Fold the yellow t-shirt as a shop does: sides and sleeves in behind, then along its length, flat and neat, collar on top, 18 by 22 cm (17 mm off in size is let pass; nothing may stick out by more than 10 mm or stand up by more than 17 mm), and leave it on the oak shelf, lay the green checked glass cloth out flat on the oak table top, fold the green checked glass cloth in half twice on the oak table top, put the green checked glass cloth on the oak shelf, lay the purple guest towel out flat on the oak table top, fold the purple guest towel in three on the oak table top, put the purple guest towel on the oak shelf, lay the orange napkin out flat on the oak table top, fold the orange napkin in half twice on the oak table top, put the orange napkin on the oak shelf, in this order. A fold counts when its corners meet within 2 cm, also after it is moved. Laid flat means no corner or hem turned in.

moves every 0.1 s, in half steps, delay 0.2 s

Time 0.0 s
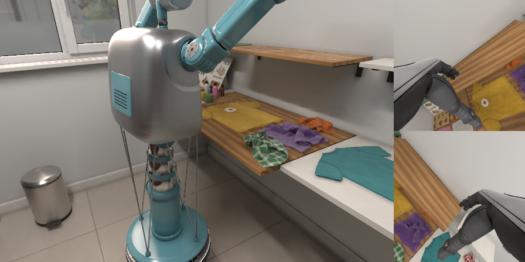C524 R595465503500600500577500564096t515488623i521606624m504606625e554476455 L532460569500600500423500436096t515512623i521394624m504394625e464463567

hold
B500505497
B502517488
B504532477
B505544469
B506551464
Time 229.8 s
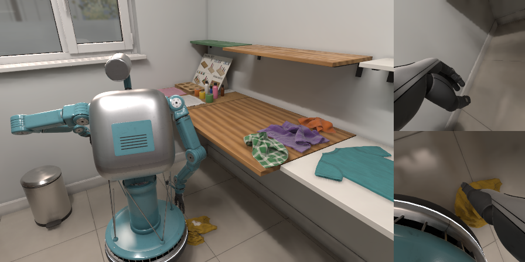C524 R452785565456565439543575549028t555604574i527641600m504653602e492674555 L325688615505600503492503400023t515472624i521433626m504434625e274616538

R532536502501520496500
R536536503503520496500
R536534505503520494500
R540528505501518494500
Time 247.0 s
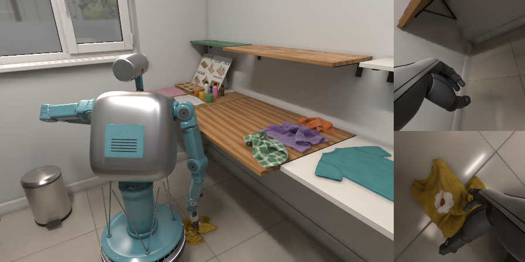C524 R479801571464566566534575444096t515494625i527643598m504601625e494681544 L361688633506600501458503409023t515472624i521433626m504434625e287616579

hold
R500498500
hold
hold
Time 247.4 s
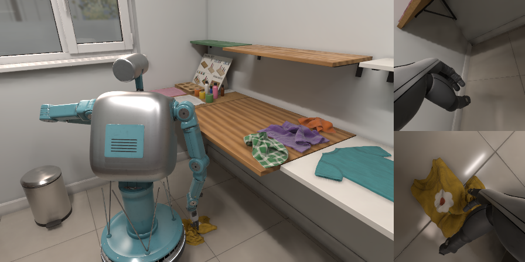C524 R479801571464566566534575444096t515494625i527643598m504601625e497681544 L361688633506600501458503409023t515472624i521433626m504434625e287616579

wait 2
Rm500512499
Rm500520495
Rm501520494
Rm501519492
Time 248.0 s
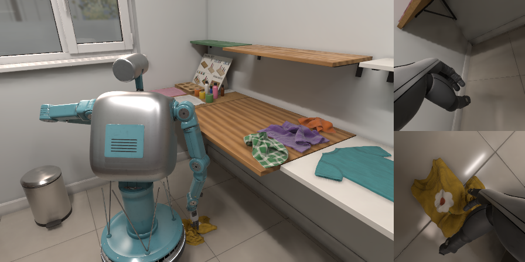C524 R479800571463566566534575444096t515494625i527643598m504608625e497681544 L361688633505600501458503409023t515472624i521433626m504434625e287616579

Rm500519491
Rm500515492
Rm500511494
Rm500508495
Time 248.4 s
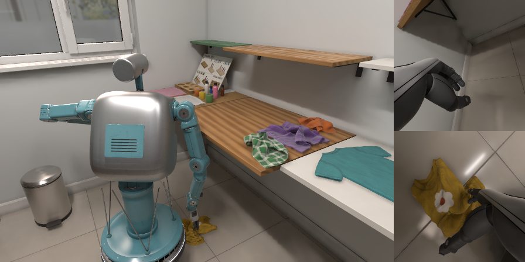C524 R479801571463566566534575444096t515494625i527643598m504634615e497681544 L361688633506600501458503409023t515472624i521433626m504434625e287616579

Rm500506496
Rm500506497
Rm500505497
Rm500505497
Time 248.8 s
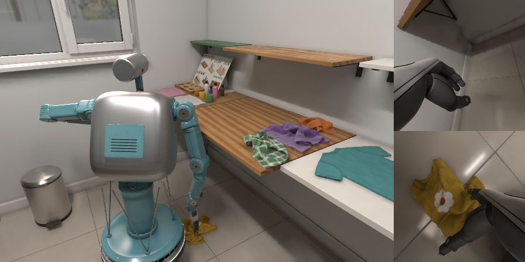C524 R479801571463566566534575444096t515494625i527643598m504644609e497681544 L361688633506600501458503409023t515472624i521433626m504434625e287616579

Rm500505495
Rm500505496
Rm500503497
hold
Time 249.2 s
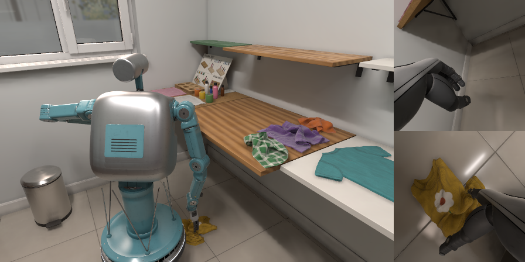C524 R479801571463566566534575444096t515494625i527643598m504651604e497681544 L361688633506600501458503409023t515472624i521433626m504434625e287616579

hold
R500502500
R500504502
R499506504
R498508511
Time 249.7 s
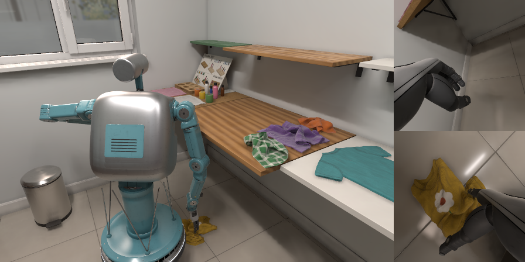C524 R479801571463566566534575444096t515494625i527643598m504653602e497681544 L361688633505600501458503409023t515472624i521433626m504434625e287616579

R500508522504500499500e454506506
R500510514e444506503
R501510492498500500500e449506508
R499510492e463504522
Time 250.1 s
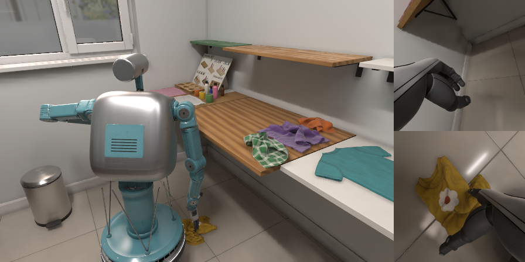C524 R479802575463564567534577446096t515494625i527643598m504653602e491682546 L361688633505600501458503409023t515472624i521433626m504434625e287616579

R490504502500500502500e474502527
R489502508e485502521
R492498511502500502500e494500511
R494498515e497500505
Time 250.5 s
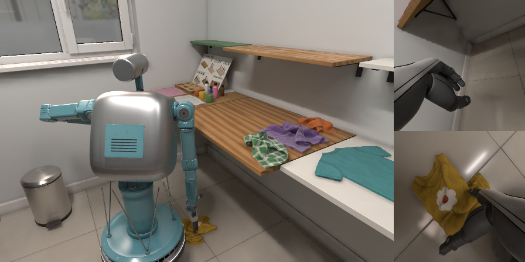C524 R478804574462564567533576445096t515494625i527643598m504653602e483683549 L361688633505600501458503409023t515472624i521433626m504434625e287616579

R494498515e498500502
R494498513502502500500e497500507
R494498513e497500509
R492500513502500502500e497502509
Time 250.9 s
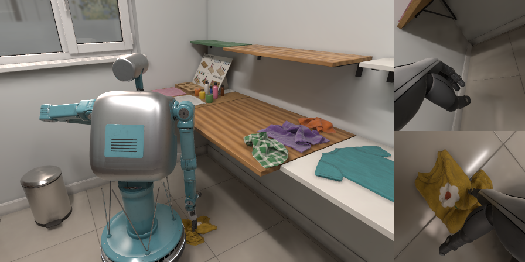C524 R476803577462564567533577446096t515494625i527643598m504653602e482683551 L361688633505600501458503409023t515472624i521433626m504434625e287616579

R492500513e497502509
R492498511502500502500e497500507
R495498509e497500507
R497500505
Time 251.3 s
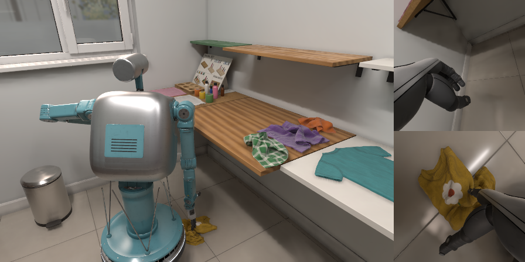C524 R475803580462562568532578447096t515494625i527643598m504653602e481683553 L361688633506600501458503409023t515472624i521433626m504434625e287616579

R499500504
hold
hold
hold
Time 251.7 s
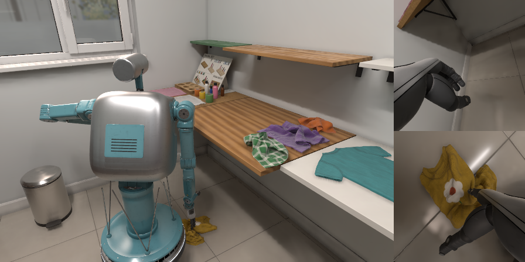C524 R474803581462562569532579447096t515494625i527643598m504653602e480683554 L361688633506600501458503409023t515472624i521433626m504434625e287616579

hold
Rm500495505
Rm500483515
Rm500483515
Rm500482513
Rm500487508
